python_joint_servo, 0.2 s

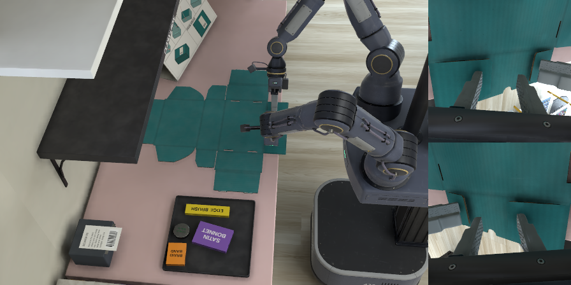R joints 19 35 24 111 3 35 -1, 429 -85 40, 1 58 -82, -1 -82 -58, 46. L joints -4 37 8 110 20 31 -7, 429 14 40, 0 -57 -82, 0 -82 57, 46. Torso joints 484. Base. Camera 390 1137 1412, 13 -61 -78, -99 -12 -7
right.servo_j([0.330, 0.611, 0.415, 1.946, 0.050, 0.615, -0.018])
right.gripper.move(0.046)
left.servo_j([-0.074, 0.653, 0.132, 1.922, 0.341, 0.549, -0.117])
left.gripper.move(0.046)
torso.move(0.484)
base.move(0.000, 0.000, 0.000)

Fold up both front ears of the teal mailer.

right.servo_j([0.330, 0.611, 0.414, 1.948, 0.049, 0.612, -0.018])
left.servo_j([-0.072, 0.655, 0.132, 1.921, 0.341, 0.550, -0.118])
